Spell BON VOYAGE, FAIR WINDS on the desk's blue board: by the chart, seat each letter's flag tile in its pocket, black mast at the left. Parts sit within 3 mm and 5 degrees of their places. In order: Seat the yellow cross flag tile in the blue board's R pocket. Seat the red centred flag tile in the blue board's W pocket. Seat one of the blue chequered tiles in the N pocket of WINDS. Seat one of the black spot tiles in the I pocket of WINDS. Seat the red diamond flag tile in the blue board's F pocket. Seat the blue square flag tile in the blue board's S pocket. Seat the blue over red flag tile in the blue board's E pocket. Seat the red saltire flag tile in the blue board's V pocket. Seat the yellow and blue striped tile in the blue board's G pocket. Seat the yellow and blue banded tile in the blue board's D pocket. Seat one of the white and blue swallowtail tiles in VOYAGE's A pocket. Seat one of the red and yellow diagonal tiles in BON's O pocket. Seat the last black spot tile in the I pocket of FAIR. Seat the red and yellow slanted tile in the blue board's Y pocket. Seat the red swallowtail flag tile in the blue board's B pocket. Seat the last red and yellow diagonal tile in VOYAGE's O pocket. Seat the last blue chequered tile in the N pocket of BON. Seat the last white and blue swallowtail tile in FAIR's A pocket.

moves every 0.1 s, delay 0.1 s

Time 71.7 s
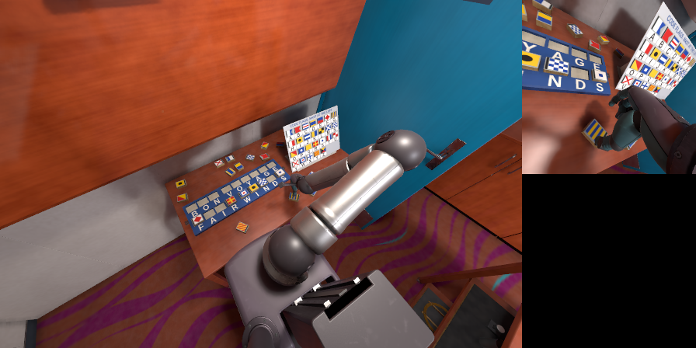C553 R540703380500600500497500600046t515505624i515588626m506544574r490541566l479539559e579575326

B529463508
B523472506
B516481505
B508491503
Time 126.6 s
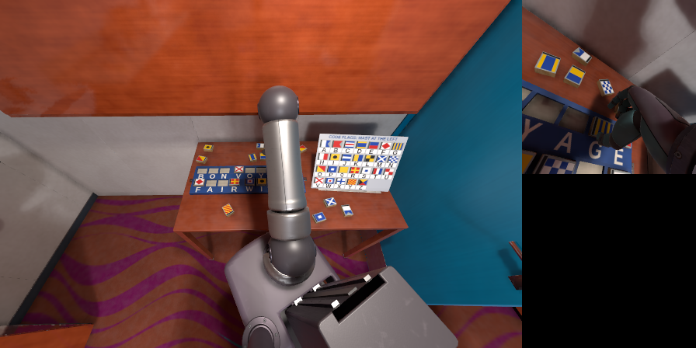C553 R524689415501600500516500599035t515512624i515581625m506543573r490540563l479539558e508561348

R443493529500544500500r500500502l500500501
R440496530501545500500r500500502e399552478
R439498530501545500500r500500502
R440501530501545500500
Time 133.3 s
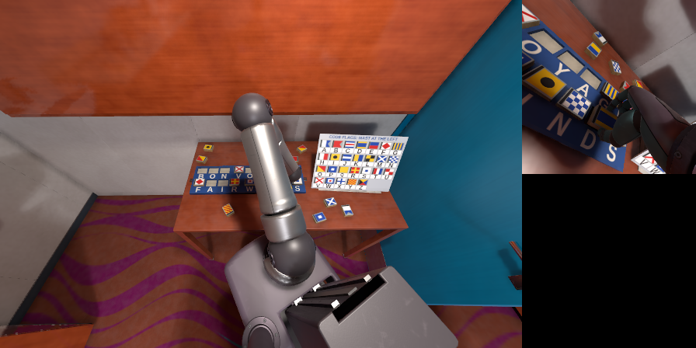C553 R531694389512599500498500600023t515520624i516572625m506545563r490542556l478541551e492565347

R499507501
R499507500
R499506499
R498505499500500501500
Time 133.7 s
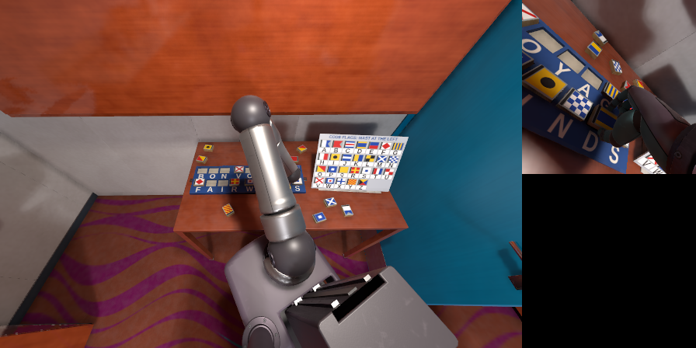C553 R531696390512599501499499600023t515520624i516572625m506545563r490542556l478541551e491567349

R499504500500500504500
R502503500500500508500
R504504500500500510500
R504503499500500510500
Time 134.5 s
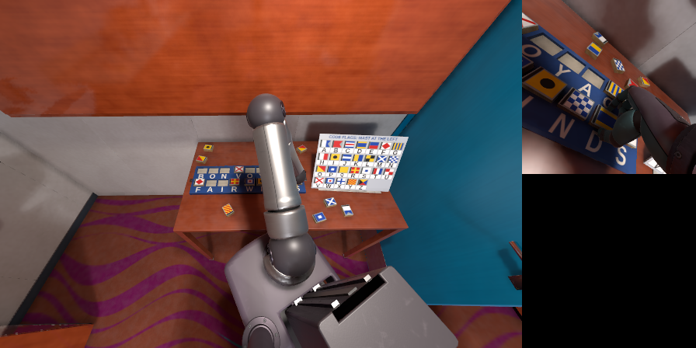C553 R531699390500600501499499600024t515520624i516571625m506545563r490542556l478541551e501567352

Rt502510498i501490498
R500498499t500504500i500497500
Rt500499500i500501500
R500496499t500497500i500503500
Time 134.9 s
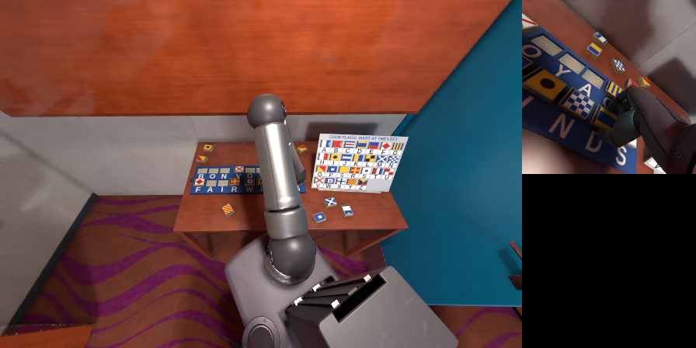C553 R531699390500600501499499600025t515519624i515573626m506545563r490542556l478541551e501567352

R501491499t500495500i500505500
R502485499500501500500t500485500i500516500m500499505r500500503l500499502
R508477495500504500500t500489500i500513500m500499506r500499504l501498505
R515473491500508500500m500500506r500498507l500499504
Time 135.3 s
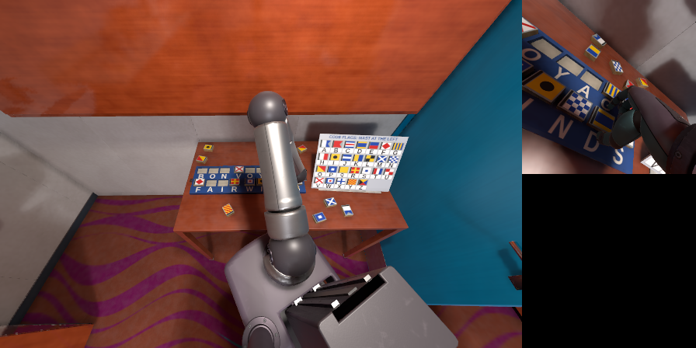C553 R531696390500600501500499600039t515510625i515583626m506544565r490542558l478541552e502565350

R529474483500516500500m500500506r500500504
R543479475500524500500m500500505r500500503l500500502
R554486468499530500500m500499504r500500502
R561490465499534500500r500500502e512495497
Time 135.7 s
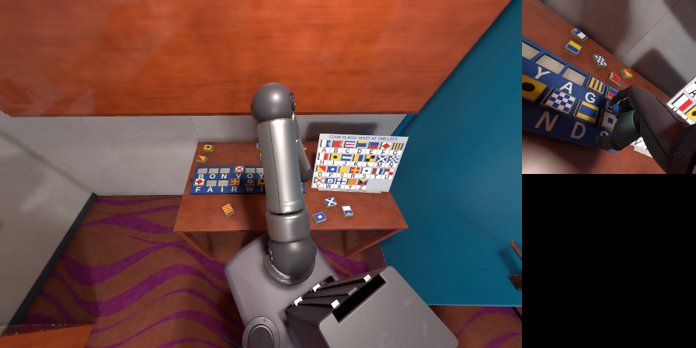C553 R541688384500600501519499598045t515506624i515588625m506544573r490541563l478540556e505557345

R564494463500536500500r500500502l500500502e513499501
R565496462500537500500r500500502e515503504
R566498461500537500500e518505506
R566499462500537500500r500499501l501500501e521506507
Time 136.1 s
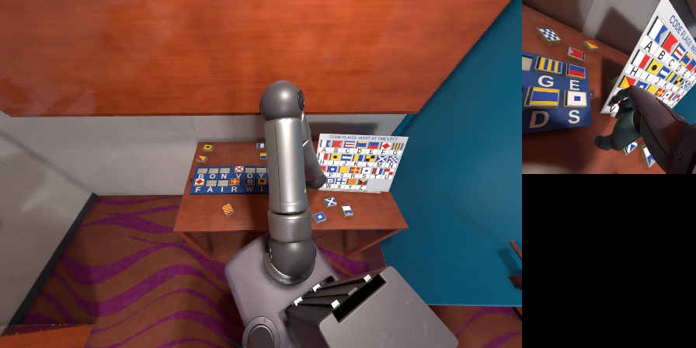C553 R562686373500600500556500583045t515505624i515588625m506543574r490541565l478540558e509556345

R566501462499537500500e524508508
R566502462499537500500
R565505462499537500500
R564507462500536499500
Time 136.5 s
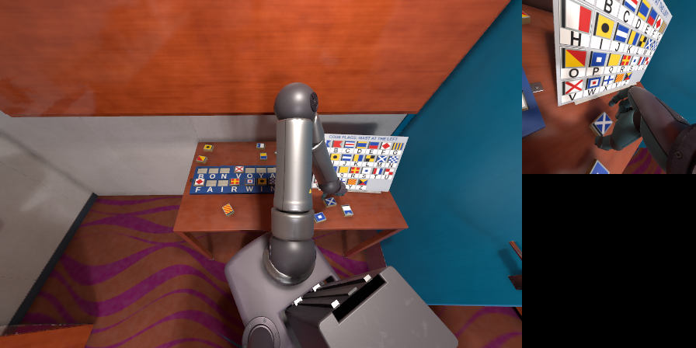C553 R587687359499600500588501547045t515505624i515588625m506543574r490540566l479540559e521559348

R558510466500533499500
R549514470500528499500
R534516479500520500500
R521516487500512500500
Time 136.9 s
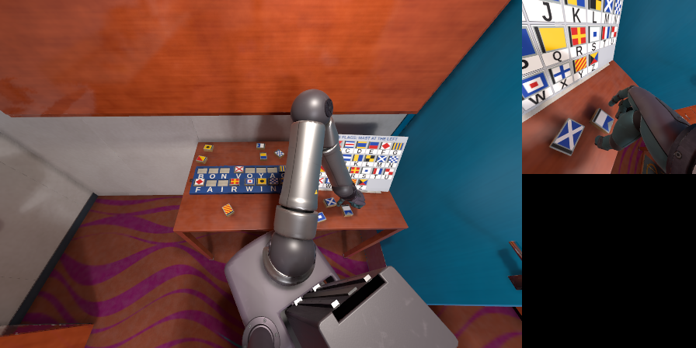C553 R603690350499600500598501518045t515506624i515588625m506543574r490540566l479540559e529564350

R509513494
R503510497
R500506499
hold
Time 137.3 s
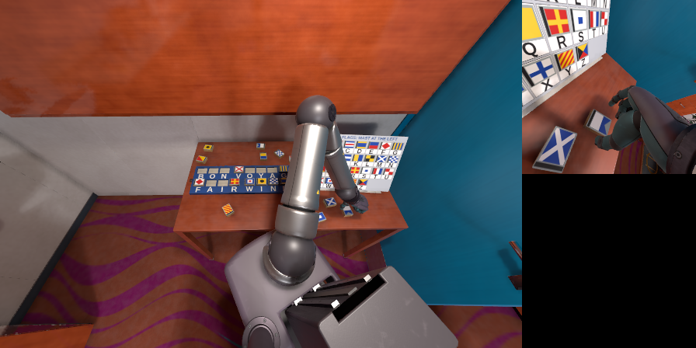C553 R606695348499600500599501511045t515506624i515588625m506543574r490540566l479540559e533569353

hold
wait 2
R499503499t500512500i500488500
R499507499499499499500
R499512499t500511500i500489500
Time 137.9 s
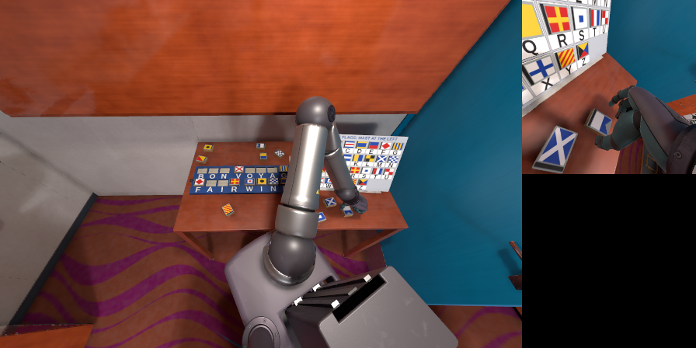C553 R606696348499600500599501511037t515511625i515582626m506543574r490540566l479540559e533571354

R499515499t500509500i500495500
R499513499t500501500i500495500
R499510499t500502500
R500506499
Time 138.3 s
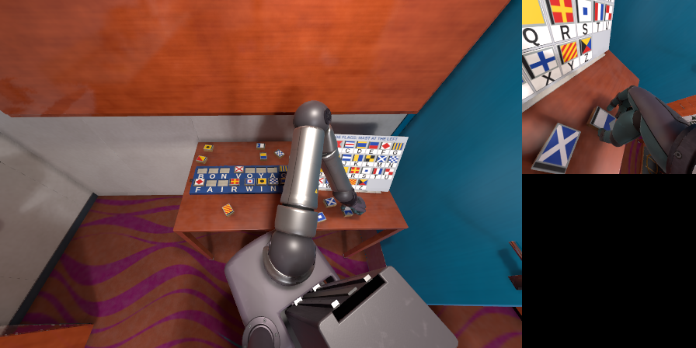C553 R606700348500600499599500512024t515520625i515574626m506543574r490540566l479540559e533575356

Rt501507499i501494499m500500499r500500498l500500499
Rt501510498i501491498m500500497r500500497l500500497
Rt501512498i501489498
Rt501513498i501488498m500500497r500500497
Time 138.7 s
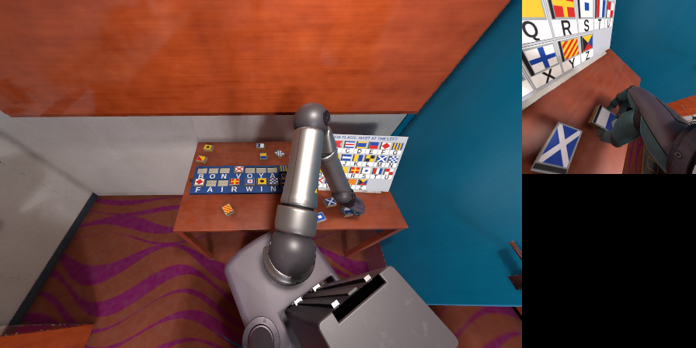C553 R606701348500600499599500512023t515520624i516572625m506543572r490540564l479540557e533577357

Rt501514498i501487498m500500497r500500497l501501498
Ri501487497m500500497l501501498
Rm500500497r500500497l501501498
R500496499t501512498i501488498m500500497l500500498
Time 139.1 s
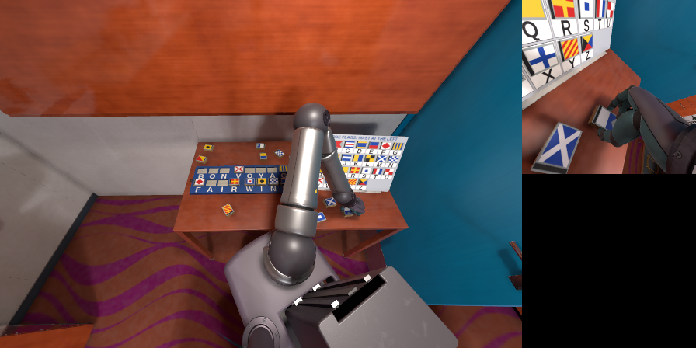C553 R606701348500600499599500512022t515520624i515572625m506543568r490540561l479541555e533577357

R499490499t500511498i501489498m500500497r500501497l500500498
R497480500500498500500m500500497l500500498
R492472503500496500500i501489498r500501498l500501498
R481469510500491500500t501510498i501490498m500501498r500501498
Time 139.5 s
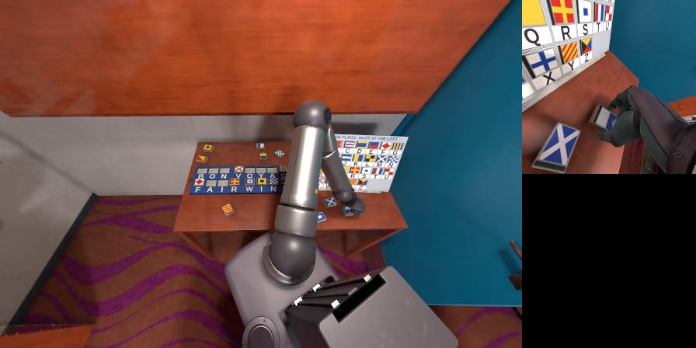C553 R605696348500600499599500513023t515520624i515572626m507543564r490541558l479541552e531571355

R465472518499484500500t501509498i501491498
R450480526498477499500m500501499r499501499e455479491
R439489532498472499500m500501499r499501499e447488495
R432495535498469499500t501513498i502488498r499502499e444495497
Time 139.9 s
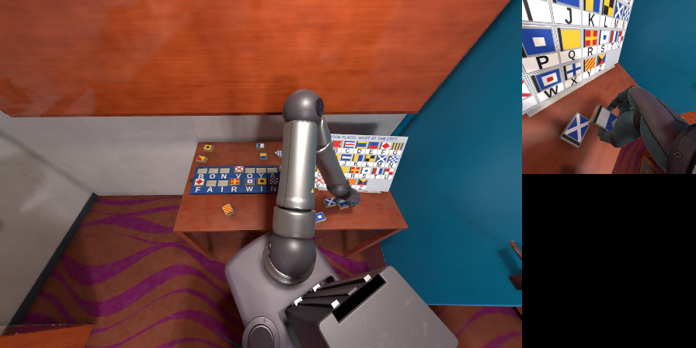C553 R594689354501600498595500531024t515520624i515572625m506544563r490542556l478542551e523564351

R430498536498468499500e446497495
R429499537498468499500t501514498i502487498e449497492
R430500537498468499500i501487497
R430500537498468498500
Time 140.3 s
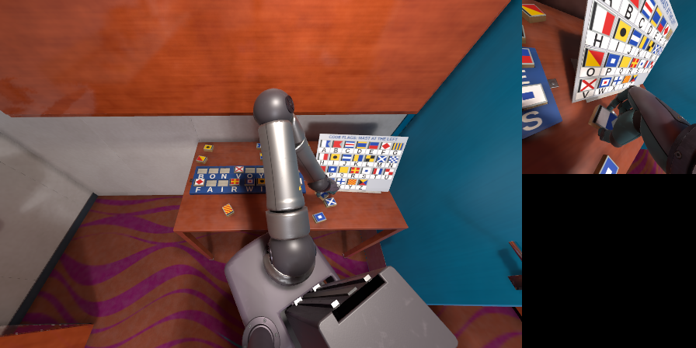C553 R568689368504600496575500566023t515520624i515572626m506545562r489543556l478542551e501563349

R430500536499468498500t500511498i501488497
R429499536499467498500t500510498i501489498
R429499536499467498500i501490498
R430499536499468498500t501512498i502489498
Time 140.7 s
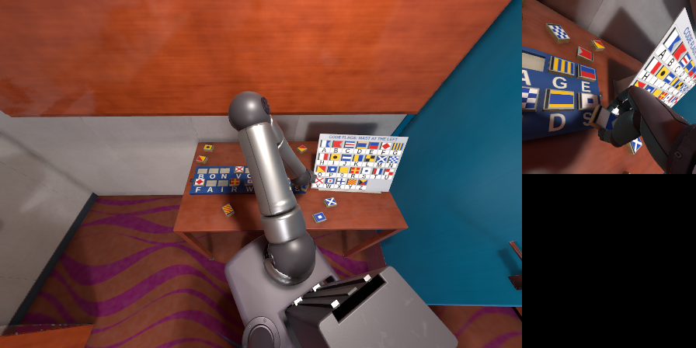C553 R548689378508600496550499587024t514520624i515572625m506545562r489543556l478542551e491562345

R430500536499468498500t501513498i502488498
R434500535500470498500i502487497e481499488
R440500531500472498500e485500491
R453499524500478499500e490500494
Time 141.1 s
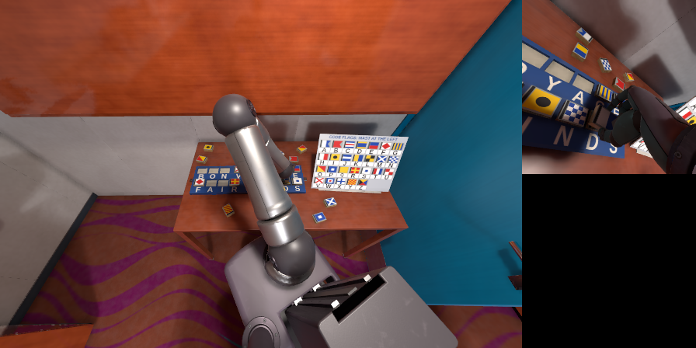C553 R523689392512599499512499599023t514520624i516572625m506545562r489543556l478542551e481561339

R468499516500485500500e495500497
R483499509500492500500e498500499
hold
R498499501
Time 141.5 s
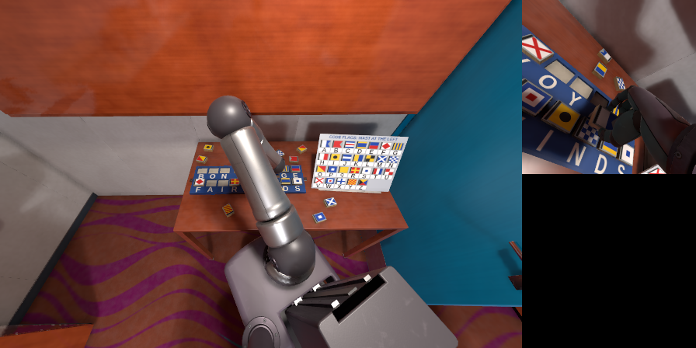C553 R515689396513599500499500600024t514520624i516572625m506545562r489543556l478542551e480561338

hold
hold
B504498500
B515492500
B527486500
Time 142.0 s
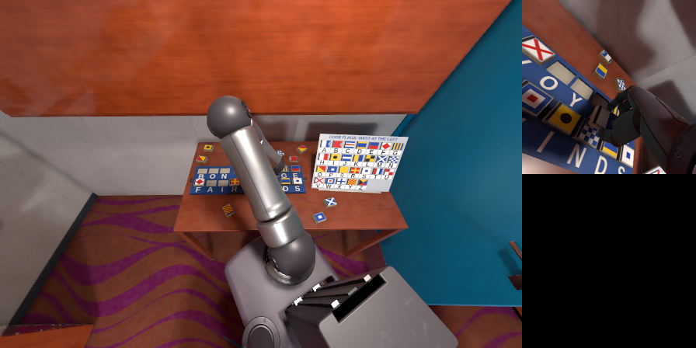C553 R515688397513599501498499600024t514520624i516572625m506545562r489543556l478542551e480561341

B533483500
Rt502514497 B528485499
B515492499
hold
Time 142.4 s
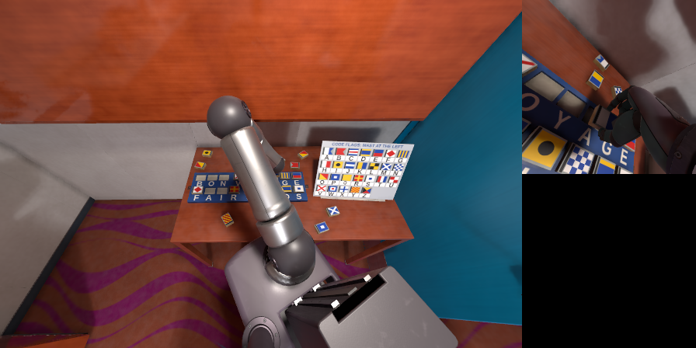C554 R515689396513599500498500600023t514520624i516572625m506545562r489543556l478542551e480561337

hold
hold
hold
hold
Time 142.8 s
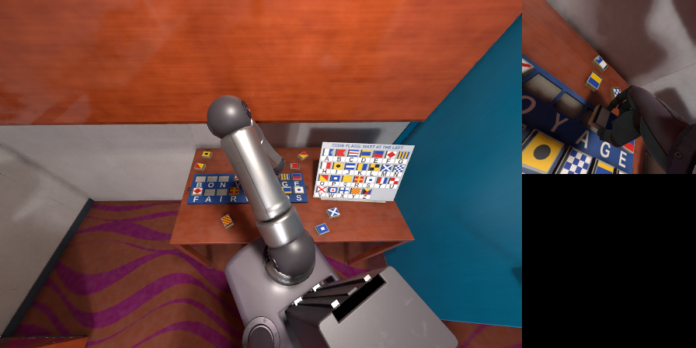C553 R515688396513599501498500600023t515520624i516572625m506545562r489543556l478542551e480561339

hold
hold
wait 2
Re503500497
Re506500493
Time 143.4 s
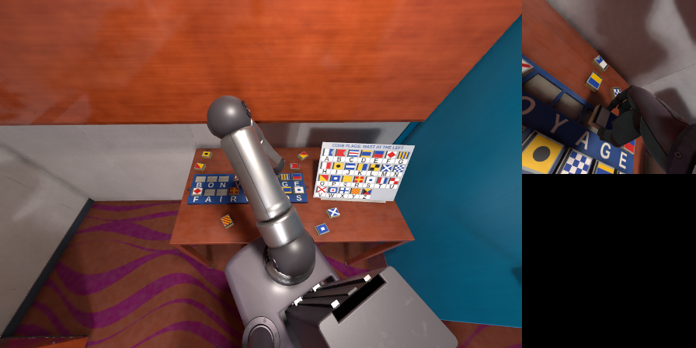C553 R515689396513599501498500600023t515520624i516572625m506545562r489543556l478542551e480561338

R501498499e508500490
Re511500487
Re513500485
Re515502483
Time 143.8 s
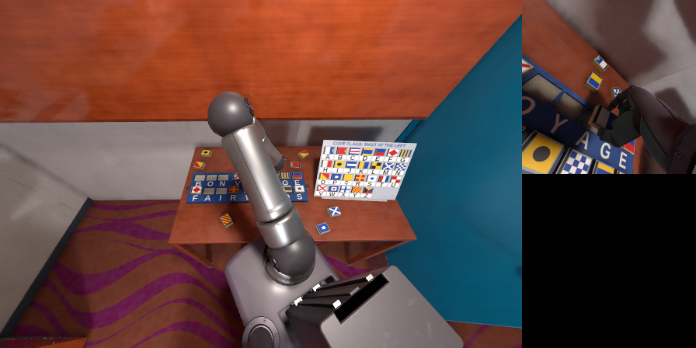C553 R515684396513599501498500600023t515520624i516572625m506545562r489543556l478542551e482557336

Re516502482
Re517503481
Re518504482
R500500500e517504483
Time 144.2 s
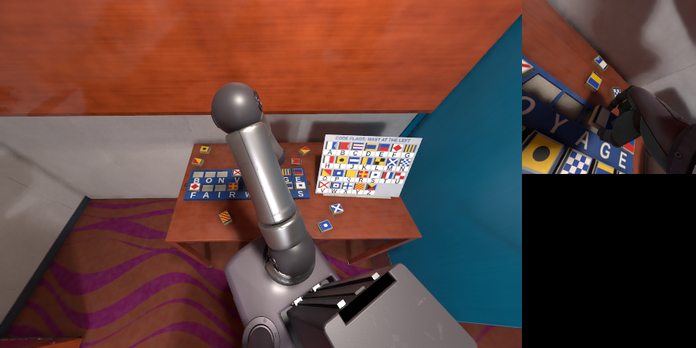C553 R515675396513599501498500600023t515520624i516572625m506545562r489543556l478542551e488549328

Rt500513498e516504485
R500500500e513504488
Re509503492
hold
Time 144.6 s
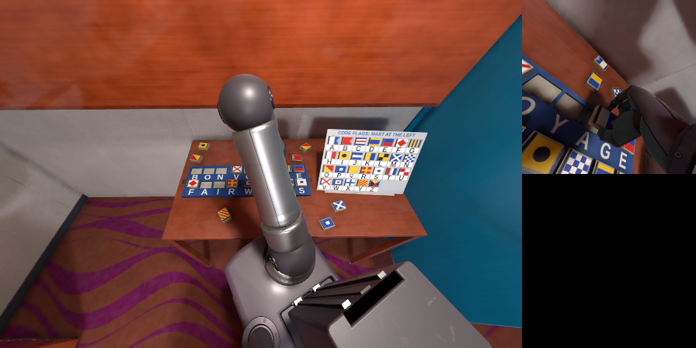C553 R515669396513599501498500600023t515520624i516572625m506545562r489543556l478542551e492544325

hold
hold
R500506500
R500511500
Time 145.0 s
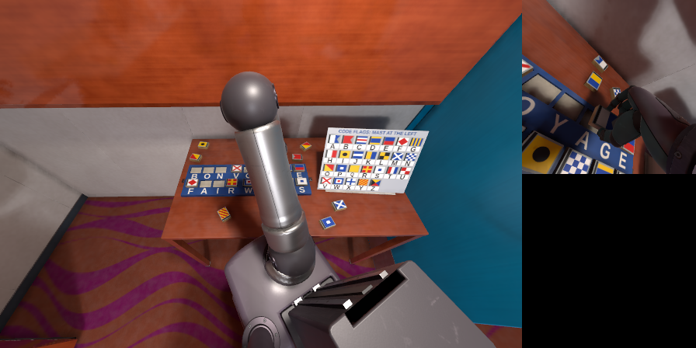C553 R515668396513599501498500600023t514520624i516572625m506545562r489543556l478542551e493543324

R500515500
R500514500
R501512500
R501508500t502514497
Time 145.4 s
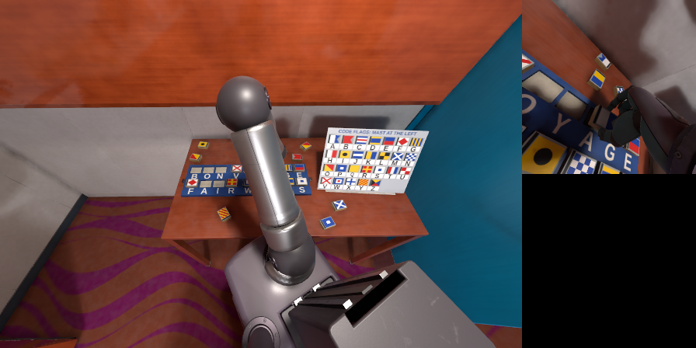C553 R514673397513599500498500600023t514520624i516572625m506545562r489543556l478542551e489547328

R501505499
R500502499
hold
hold
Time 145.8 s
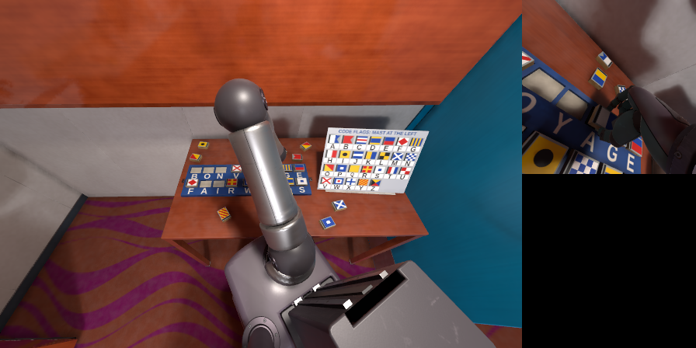C553 R514674397513599501498500600023t515520624i516572625m506545562r489543556l478542551e488548329

hold
R500502500
R500504500
R499507500
R499507500
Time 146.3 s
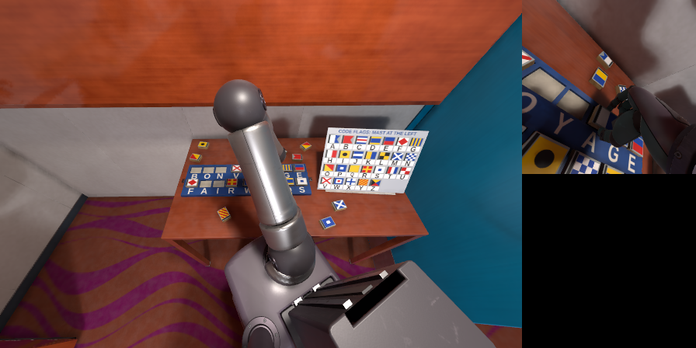C553 R514675397513599500498500600023t515520624i516572625m506545562r489543556l478542551e488548329

R498506499
R498504499500500501500
R500504499500500504500
R502504499500500508500
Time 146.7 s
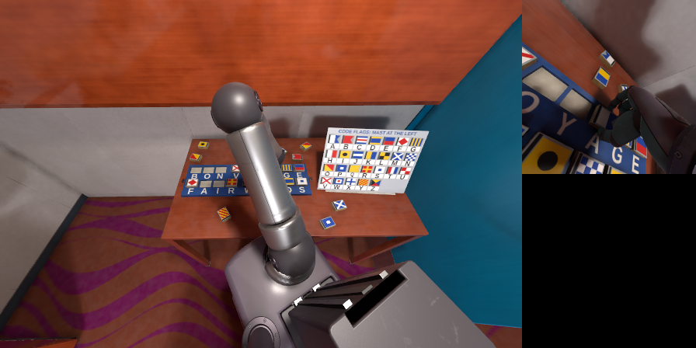C553 R514677397513599500498500600023t515520624i515572625m506545562r489543556l478542551e486550330

R504504500500500510500
R504503500500499510500
R503502500
hold
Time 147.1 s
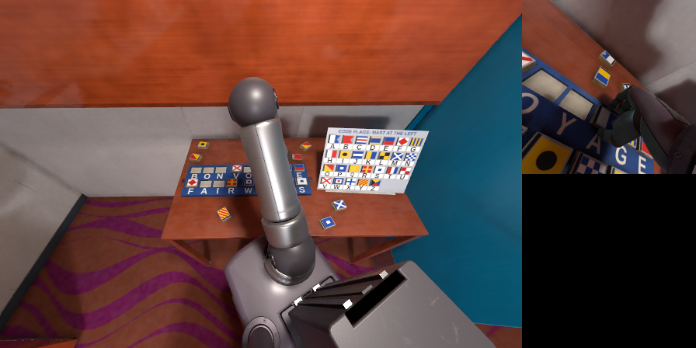C553 R514679397502600500498500600023t515520624i515572625m506545562r489543556l478542551e494549334

R501500499
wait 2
R501499499t500506499i500494499
Rt500499500i500499500
R501498499t500498500i500502500
R500496499t500496500i500504500
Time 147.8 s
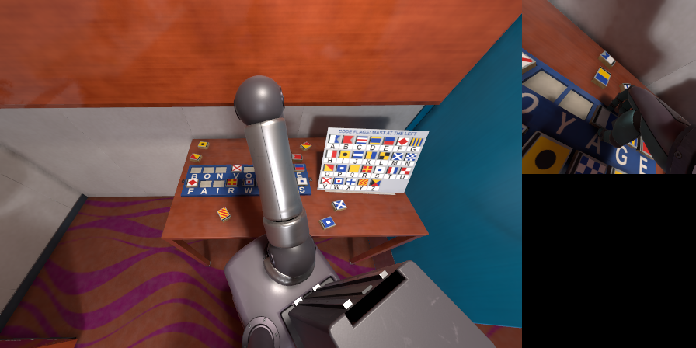C553 R514679397501600500498500600025t515519624i515572625m506545562r489543556l478542551e497549334

R500490500t500490500i500511500m500499503r500499502l500499502
R502483501500501501500t500480500i500521500m500499506r501496503l500498504
R508476505500504502500t500484500i500518500m500500507r500499505l500499503
R517471512500509503500m500500506r500499503l501499505
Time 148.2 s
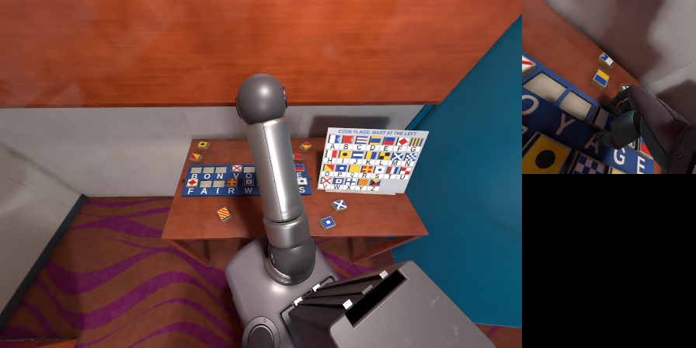C553 R514676397501600500498500600040t515509625i515584626m506544565r490542558l478541553e499547332

R530474524501517506500i500502500m500500505r500501505
R543479535501524508500m500499504l501499504
R553487543502529510500m500499503
R559492547503532511500r500500502
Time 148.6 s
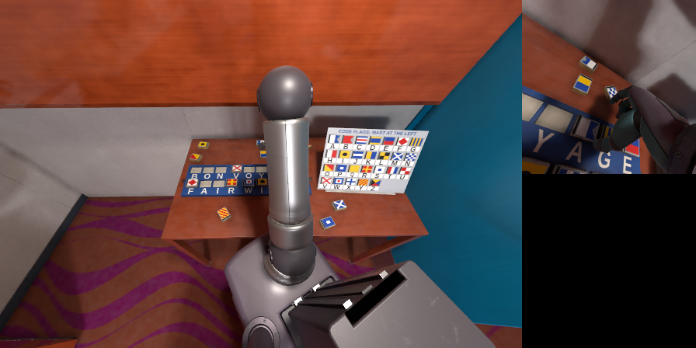C553 R524667405494600501518500598055t515499624i515594626m506544573r490541564l479539558e515543331

R561496548505533512500l500500501
R561499548506534511500
R561501548507534510500r500499501
R559504547508533509500
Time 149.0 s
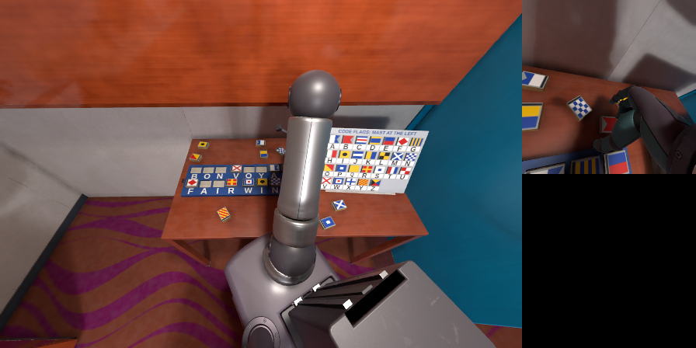C553 R543666422483598510553500585055t515499624i515594626m506543574r490541565l478539560e526550338

R554509543508531508500
R547513537507527506500
R532516526506519504500
R519516516504512502500
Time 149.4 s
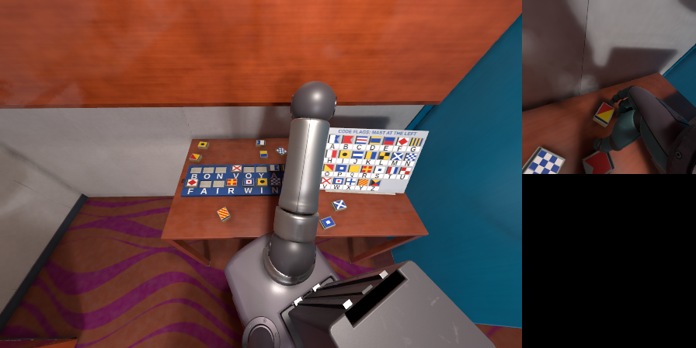C553 R559669435480595523577501564054t515499624i515594626m506543574r490540566l478539560e527558345

R508513507
R503510503
R501506500
hold
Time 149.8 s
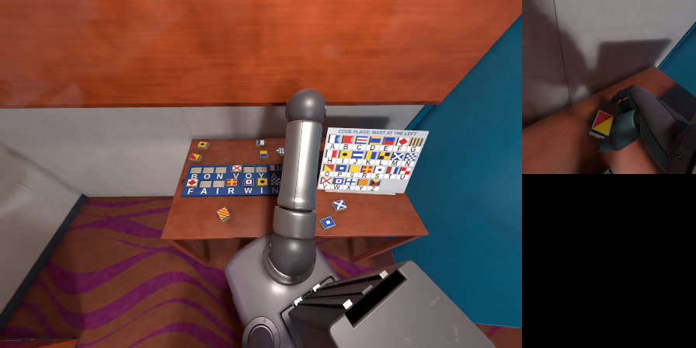C553 R564674440480594528583501556054t515499624i515594626m506543574r490540566l478539560e525564351

hold
hold
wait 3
R500498498
hold
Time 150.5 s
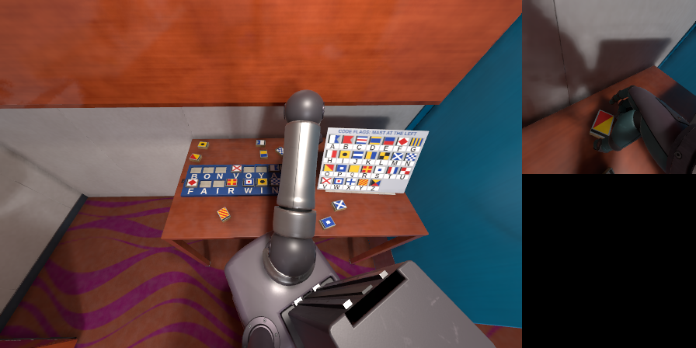C553 R564675440481594528583500556054t515499624i515594626m506543574r490540566l478539560e525565351

hold
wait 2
R499503499t500512500i500489500
R499507499
R499512499t500512500i500490500
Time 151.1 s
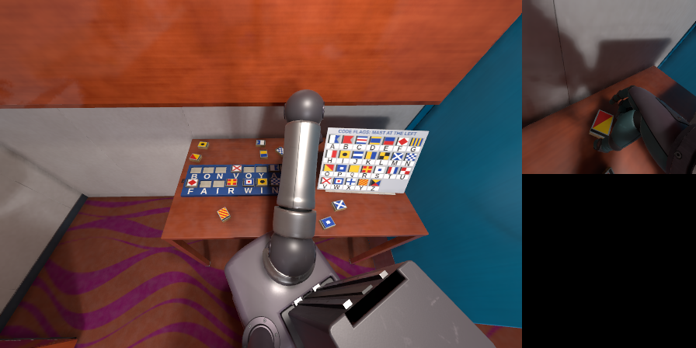C553 R564675440481594528583500556052t515501624i515592626m506543574r490540566l478539560e525565351

R500515500t500501500i500501500
R500513500t500505500i500496500m500500499r500500499l500500499
R499510499t500503500m500500501r500500501l501500500
R499505499i500497500
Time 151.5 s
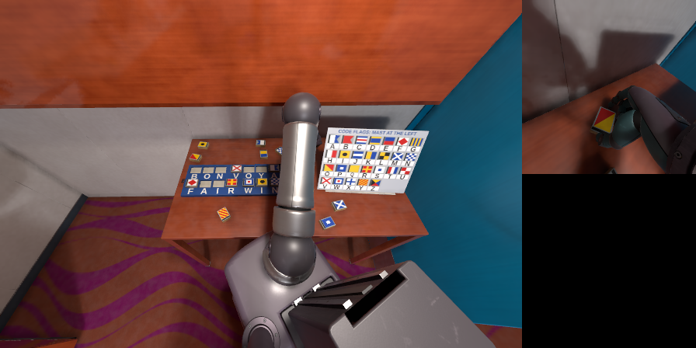C553 R564680440481594528583500556036t515512624i515583626m506543574r490540565l478539559e524568354

Rt500499500m500500501r500500501
Rt500505500i500495500m500500499r500500499l500500499
Rt501510499i501489499m500500497r500500497l500500497
R500499499t501513499i501487499
